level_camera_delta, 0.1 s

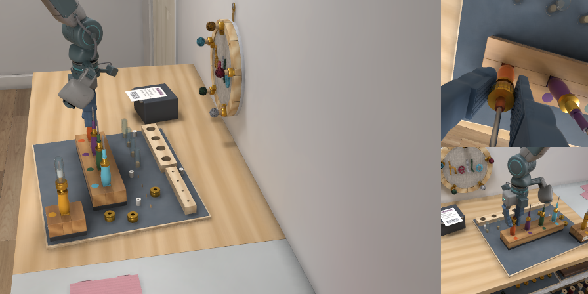R -317 705 1315, 0 100 0, 33 0 -95, 21. Base. Camera 822, 2 51 86, 100 -4 0

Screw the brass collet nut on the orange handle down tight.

R496500499500541500479 B500500500
